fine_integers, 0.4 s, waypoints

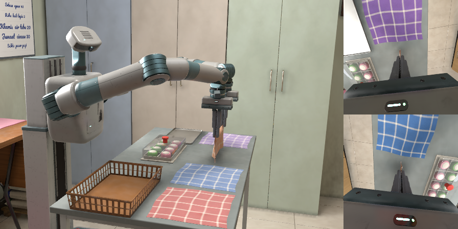R 687 13 127, 0 2 -100, -100 7 0, 2. L 701 219 127, 0 -2 -100, 100 -7 0, 2. Base. Camera 830 -1644 569, -20 96 -21, 98 21 2
68673,1314,12744,-21279,22932,147,207,70148,21918,12725,22897,21277,-253,210,0,0,0

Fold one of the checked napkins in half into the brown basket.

68151,1317,16680,-21290,22912,194,347,69701,21871,16698,22901,21268,-263,351,2,0,0
